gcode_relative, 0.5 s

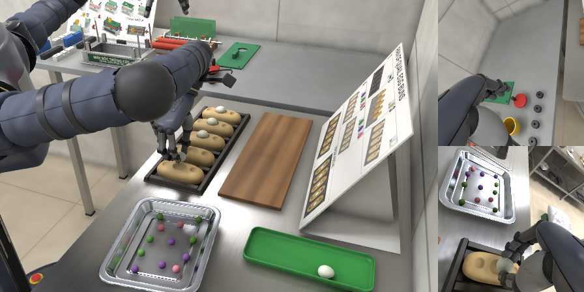R 423 -187 70, 2 -2 -100, -81 -59 -1, 17, tips 15 29 124, 24 60 126, 7 61 125, -10 41 59, -22 40 54. L 501 280 255, 0 0 -100, -100 0 0, 96, tips 15 12 123, 21 -106 124, 4 -106 125, -13 -107 122, -28 -104 102. Camera 291 -941 605, 24 79 -56, 96 -30 -1

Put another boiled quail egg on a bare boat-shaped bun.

T1 G91 G1 X-2.2 Y0.9 Z-17.7 A-2.4 B-4.4 C-3.7 S1.9
